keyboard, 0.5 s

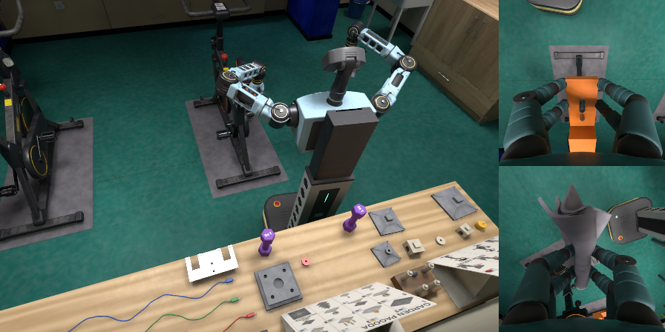R 572 934 1472, 0 100 0, -17 0 -99, 8, tips 19 -11 130, 19 13 132, -19 11 132, -19 -12 130. L 81 1108 1375, -2 100 2, -95 -1 -30, 38, tips 19 27 131, 19 -27 130, -19 -27 131, -19 28 131. Base. Camera 1206, 3 78 62, 100 -4 0

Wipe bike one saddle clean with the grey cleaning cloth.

R> x8 L> d1 f23 w37 x15
